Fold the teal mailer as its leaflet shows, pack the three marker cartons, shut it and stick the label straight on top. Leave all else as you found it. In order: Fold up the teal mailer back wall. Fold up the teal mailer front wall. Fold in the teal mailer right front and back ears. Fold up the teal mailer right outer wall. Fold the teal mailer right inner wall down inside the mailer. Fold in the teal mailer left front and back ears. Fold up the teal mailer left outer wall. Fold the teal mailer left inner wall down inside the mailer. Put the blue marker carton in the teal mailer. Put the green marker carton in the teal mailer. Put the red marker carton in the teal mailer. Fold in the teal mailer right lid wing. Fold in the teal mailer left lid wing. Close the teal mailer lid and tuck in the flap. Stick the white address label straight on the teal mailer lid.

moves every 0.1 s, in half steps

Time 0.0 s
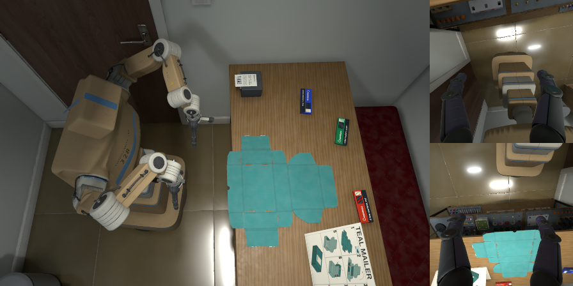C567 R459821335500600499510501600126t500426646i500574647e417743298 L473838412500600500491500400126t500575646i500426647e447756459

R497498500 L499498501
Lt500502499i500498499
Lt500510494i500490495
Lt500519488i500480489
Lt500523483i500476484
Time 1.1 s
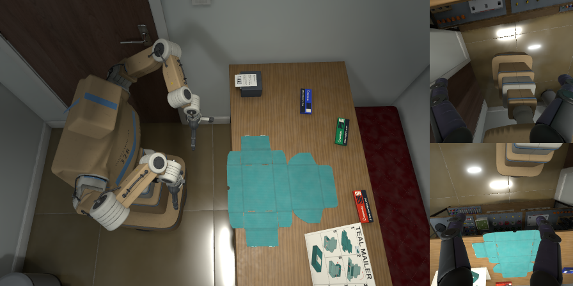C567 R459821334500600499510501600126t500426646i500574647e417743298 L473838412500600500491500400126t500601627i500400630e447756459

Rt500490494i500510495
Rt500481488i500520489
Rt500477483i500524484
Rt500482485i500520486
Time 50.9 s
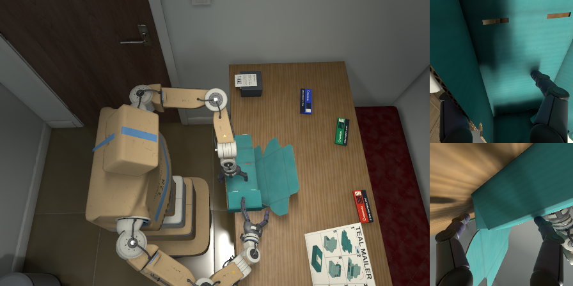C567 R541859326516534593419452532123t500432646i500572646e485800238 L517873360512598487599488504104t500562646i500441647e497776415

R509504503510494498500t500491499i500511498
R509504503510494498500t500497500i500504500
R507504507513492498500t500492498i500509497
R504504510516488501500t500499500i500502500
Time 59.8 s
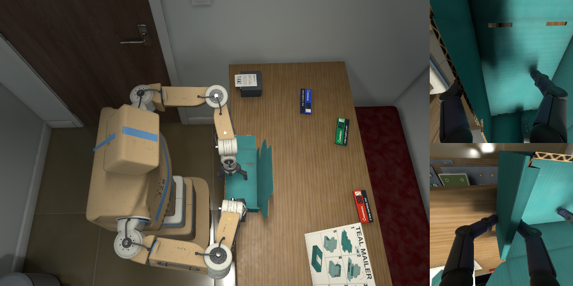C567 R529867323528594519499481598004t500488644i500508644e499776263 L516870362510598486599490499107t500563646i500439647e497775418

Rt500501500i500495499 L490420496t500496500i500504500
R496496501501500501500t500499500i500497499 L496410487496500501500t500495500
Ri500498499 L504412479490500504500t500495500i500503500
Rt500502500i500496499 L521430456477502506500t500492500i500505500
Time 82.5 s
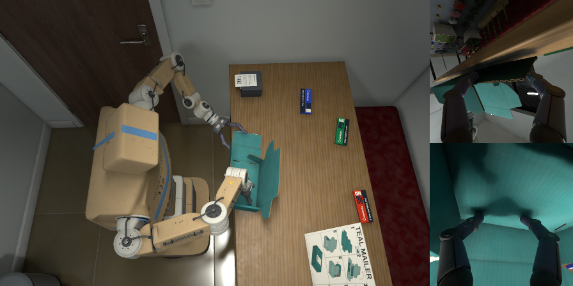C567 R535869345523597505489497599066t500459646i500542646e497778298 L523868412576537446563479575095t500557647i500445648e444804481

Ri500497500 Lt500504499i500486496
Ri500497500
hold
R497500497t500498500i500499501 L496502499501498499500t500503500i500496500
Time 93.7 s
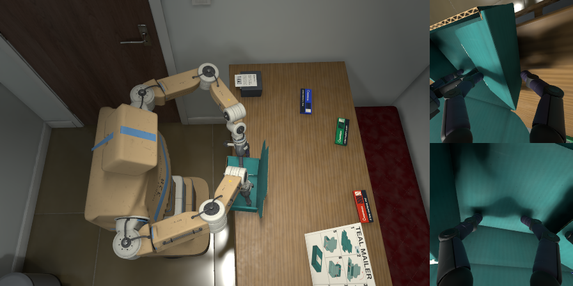C567 R534871345523597503489500599070t500457646i500544646e496779300 L532864378523589461528532590067t500543646i500460646e488787449

L494516500541480498500t500494500i500509500
Rt500500501i500518501 L496516501540480500500t500494499i500509499
L494514503540480500500t500494499i500509499
L494512503533484498500t500494499i500508499e520484413
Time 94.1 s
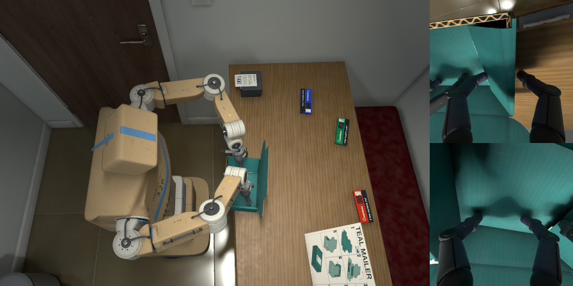C567 R534871345523597503489500599070t500457646i500544647e496779301 L531867379527596490514506599051t500536646i500468645e494784433

L496508501527488498500t500495500i500507500e513480426
L499504504t500495500i500507500e507484459
Ri500517501 L499500504503498500500t500495500i500506500e503490486
L500498508494500500500t500495500i500506500
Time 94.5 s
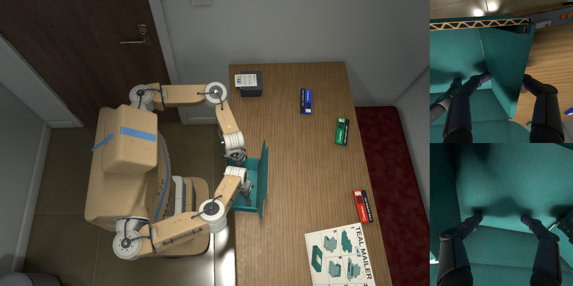C567 R534871345523597503489500599070t500457646i500544647e495779301 L531869380528596502509495599039t500529645i500474645e496781424

L500498511490500502500t500496499i500507499
L500496511484500502500t500496499i500508499
L500496511479500502500
Ri500516501 L500496511477500500500t500498500i500508499
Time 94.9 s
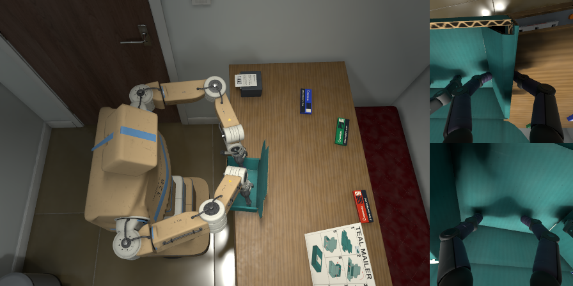C567 R534871345523597503489500599070t500457646i500544647e496779301 L531868381527596495509503600032t500525644i500476646e495781432

L500496511479500502500t500497500i500508498
L500494508t500496500i500510498
Ri500516501 L500492508t500495499i500511497
Rt500500499 L500492506500500500500t500495499i500513496
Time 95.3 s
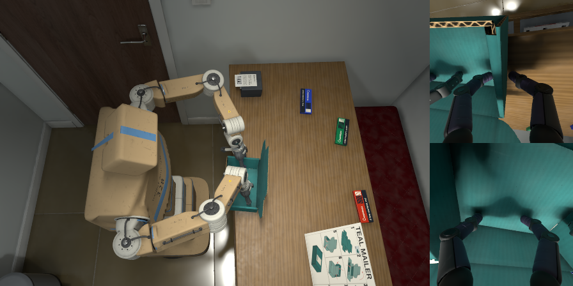C567 R534871345523597503489500599070t500457646i500544647e496779301 L531868382526595484509514599026t500520644i500478646e493782439

Lt500495499i500515496
Ri500515501 Lt500495499i500516495
Lt500494499i500516495
Rt500498501 Lt500492498i500516495
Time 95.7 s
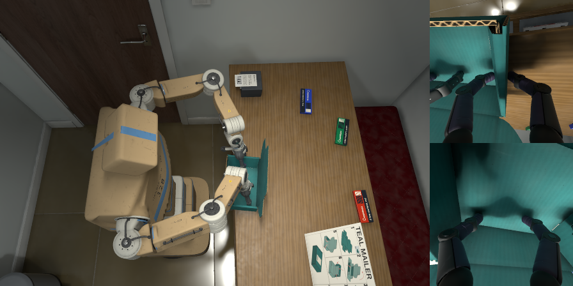C567 R534871345523597504489499599071t500458645i500546647e496779300 L531867383526595485508514599019t500518644i500482646e493782439

Rt500502501i500500501 Lt500491497i500518494
Rt500505500i500491500 L500498500501500499500t500490496i500520492
Rt500509500i500485499 L499498499506500500500t500489496i500521491
L499500496510500498500t500488496i500522491
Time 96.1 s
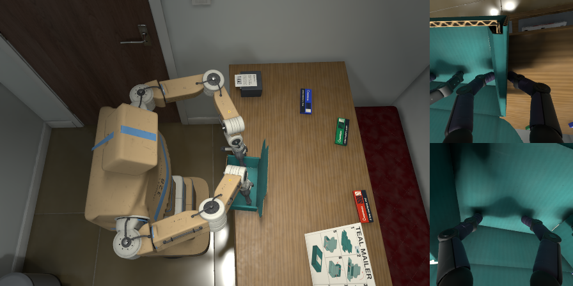C567 R534871346523597502489500599071t500457645i500545645e495779301 L531867383526596487509511599018t500517644i500482646e493782438

Rt500508500i500489500 L497502492513500498500t500487495i500524490
Rt500506500i500491501 L498502490513500498500i500524490
Rt500504500i500493501 L497504489513500498500t500485494i500524490
Rt500503500i500495501 L498504487513500498500t500489496i500516494
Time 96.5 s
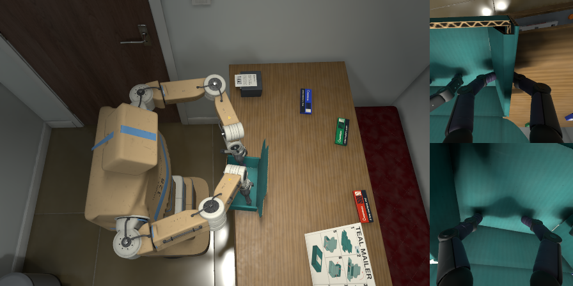C567 R534871346523597502489501599071t500457645i500544645e495780302 L531867382528596495508502600018t500519645i500485645e495781432

Ri500496502 L498506487511500500500t500495499i500505499
Rt500502501i500497502 L497506486511502500500t500499500i500497501
Ri500498502 L497508486511502500500t500501499i500495501
Rt500501501 Lt500498499i500497501
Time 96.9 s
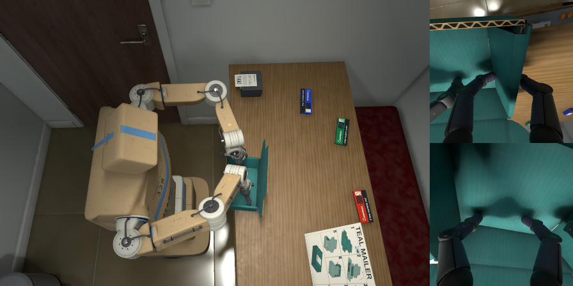C567 R534871346523597502489501599071t500457645i500545645e495780302 L531868381528596503509494599026t500525646i500482646e496781425

Lt500498499i500497500
Ri500498502 L497500497494500500500i500504499
L499500501490500502500t500487496i500517494
L499498504484500502500t500478491i500530486
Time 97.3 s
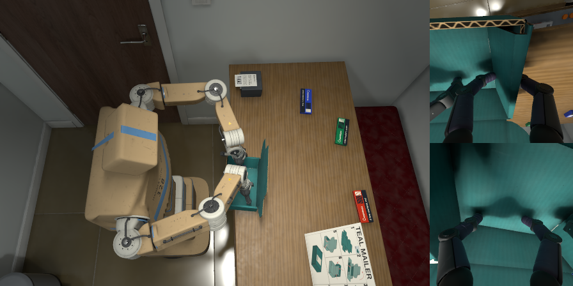C567 R534871346523597502489501599071t500457646i500545645e495780302 L531869381527596499509498600022t500523645i500485645e496781426

L497496506479500502500t500472488i500536480
L499496507472500503500
L499494507472500503500t500474488i500534480
L499490504476502502500t500475489i500532481
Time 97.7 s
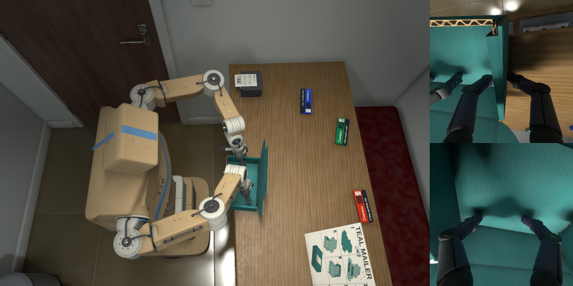C567 R534871346523597502489501599071t500457646i500545645e495779302 L531869383526595485508514599003t500515643i500495642e493783439

L499488499489502500500t500477489i500525485
Ri500499502 L497486497503500500500t500477489i500526484
L499486496510500498500t500476489i500528482
L500486497508500497500t500476488i500529481e507484484
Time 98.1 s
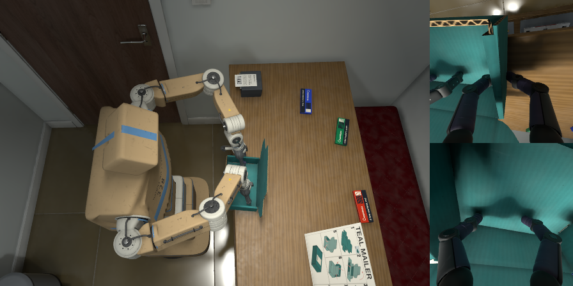C567 R534871346523597502489501599071t500457646i500545645e495779302 L531868383525595483509515598003t500514644i500495643e492783440

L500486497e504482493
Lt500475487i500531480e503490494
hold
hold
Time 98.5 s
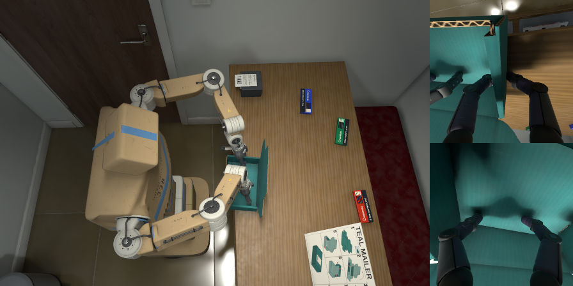C567 R534871346523597502489501599071t500457646i500545645e495779301 L531868383526595485509514599003t500514645i500495644e493782439

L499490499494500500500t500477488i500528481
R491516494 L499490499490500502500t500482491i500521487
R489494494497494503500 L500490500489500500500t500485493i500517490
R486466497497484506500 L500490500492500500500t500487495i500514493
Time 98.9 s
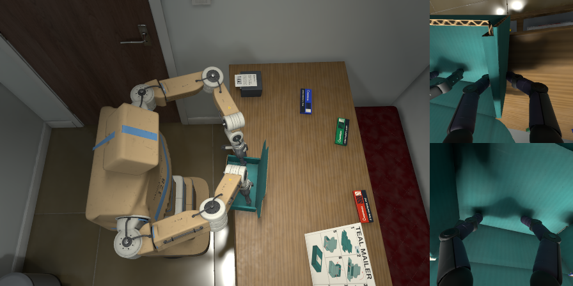C567 R533870346522598502486501599069t500458646i500544646e495779301 L532867383526594479509520598004t500514645i500494645e492783443

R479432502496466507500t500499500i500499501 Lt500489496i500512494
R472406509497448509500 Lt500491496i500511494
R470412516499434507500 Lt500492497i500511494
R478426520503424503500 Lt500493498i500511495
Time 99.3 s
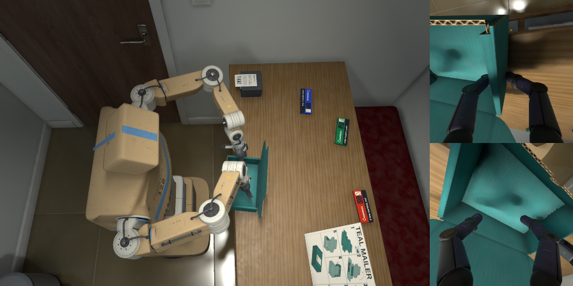C567 R529854349515598508450501586070t500457646i500543647e496767298 L531867383526594478509521597005t500513645i500492645e491782444

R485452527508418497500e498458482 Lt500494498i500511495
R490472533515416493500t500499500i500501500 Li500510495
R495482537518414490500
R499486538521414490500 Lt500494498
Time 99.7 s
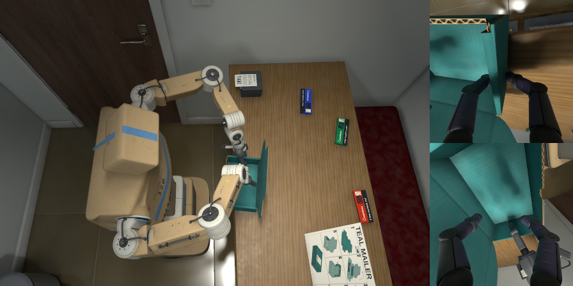C567 R527849356510596526409498542071t500456646i500544647e496761293 L531867383526594478509521597005t500514645i500492645e491782444

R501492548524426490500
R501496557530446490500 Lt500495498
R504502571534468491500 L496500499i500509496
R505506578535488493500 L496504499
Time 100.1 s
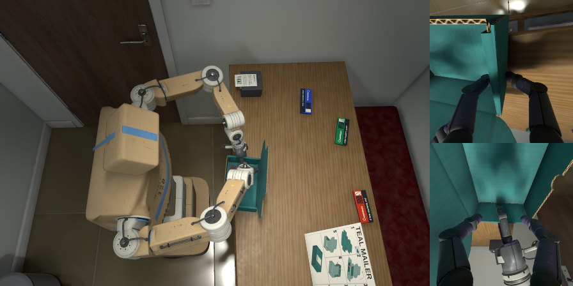C567 R528849370503588547400500508071t500456646i500544647e497765291 L531867383526594478509521597005t500514645i500492645e491782444

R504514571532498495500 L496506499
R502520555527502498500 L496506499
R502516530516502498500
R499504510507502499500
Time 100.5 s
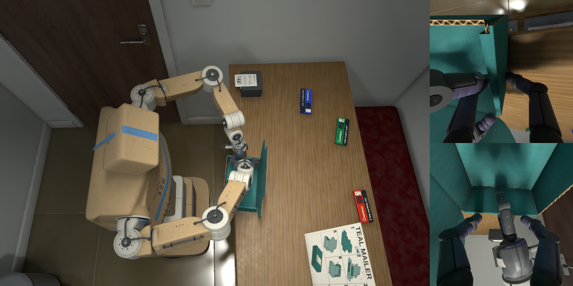C567 R529852380505580559400500508071t500456646i500544647e498775293 L531867383526594478509521597005t500513644i500492645e491783444

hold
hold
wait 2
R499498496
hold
